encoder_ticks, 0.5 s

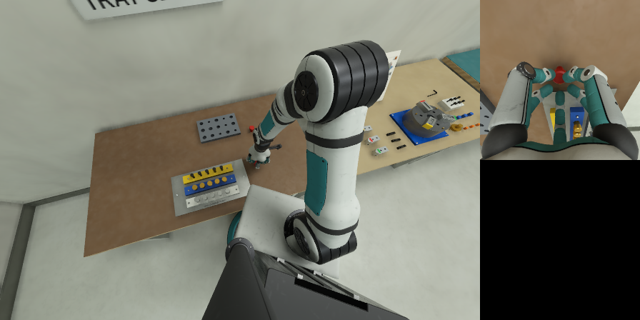R joints -36 32 130 0 18 -120, 369 222 73, 0 0 -100, -91 41 0, 30, tips 0 -26 145, 20 -6 144, 12 17 144, -12 17 144, -20 -6 144. Torso joints 803. Base. Head 18 66. Camera -1 207 875, 39 12 -91, 30 -95 0
1643,2411,3532,2048,2249,677,30,0,-26,145,20,-6,144,12,17,144,-12,17,144,-20,-6,144,803,0,0,2048,2248,2796

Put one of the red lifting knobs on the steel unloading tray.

1640,2411,3534,2047,2248,682,40,0,-28,147,27,-9,147,17,23,146,-17,23,146,-28,-8,146,803,0,0,2048,2248,2796
